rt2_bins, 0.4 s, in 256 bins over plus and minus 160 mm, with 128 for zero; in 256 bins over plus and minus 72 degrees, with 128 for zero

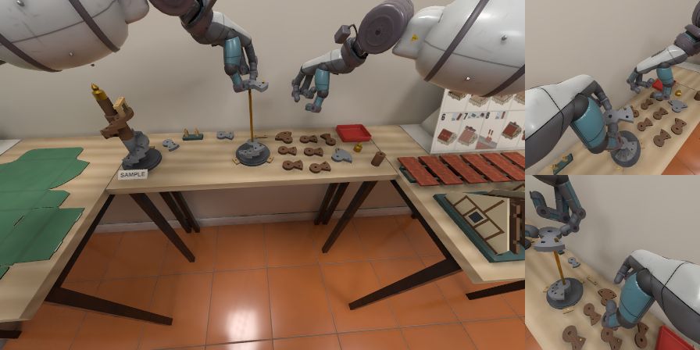R 790 -164 165, -10 28 -96, 94 34 0, 27, tips 24 25 133, 25 91 135, 9 54 93. L 761 -3 239, -9 -29 -95, -93 35 -2, 18, tips 24 -31 133, 25 -84 136, 9 -56 81. Base. Camera 256 -5 434, 68 -4 -73, -6 -100 0

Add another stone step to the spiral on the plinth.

0 128 128 128 128 128 128 198 128 128 128 128 128 128 128 128 128 128 128 80 128 129 128 224 128 128 128 128 128 128 128 128 128 128 128 128
